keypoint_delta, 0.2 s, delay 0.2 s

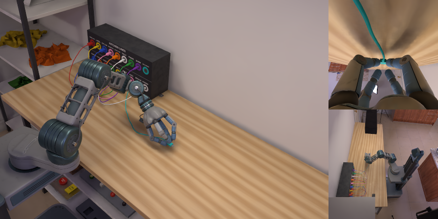R 72 974 1035, 58 62 -53, 80 -56 23, 25, tips 0 -24 157, 23 0 157, 0 20 156, -20 0 156. Base. Camera 1026, 3 62 79, 100 -5 0

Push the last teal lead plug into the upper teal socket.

R474461509534498533520503546t500502499i497500499m500500500r500500500 B500500500
